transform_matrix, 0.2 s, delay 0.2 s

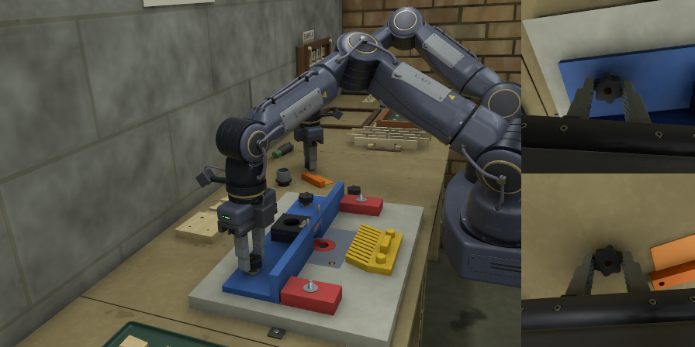R 571 -187 24, 0 0 -100, -61 79 0, 34. L 478 433 64, 0 0 -100, -21 -98 0, 34. Base. Camera 141 1087 503, 40 -85 -35, -91 -40 -6
right matrix: -0.789 -0.615 -0.003 0.571 -0.615 0.789 0.000 -0.187 0.002 0.002 -1.000 0.024; gripper: 0.034
left matrix: 0.977 -0.214 0.002 0.478 -0.214 -0.977 0.002 0.433 0.001 -0.002 -1.000 0.064; gripper: 0.034
base: 0.000 0.000 0.000

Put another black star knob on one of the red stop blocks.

right matrix: -0.788 -0.616 -0.003 0.571 -0.616 0.788 0.000 -0.187 0.002 0.002 -1.000 0.024; gripper: 0.000
left matrix: 0.458 -0.889 0.001 0.478 -0.889 -0.458 0.000 0.433 0.000 -0.001 -1.000 0.064; gripper: 0.020
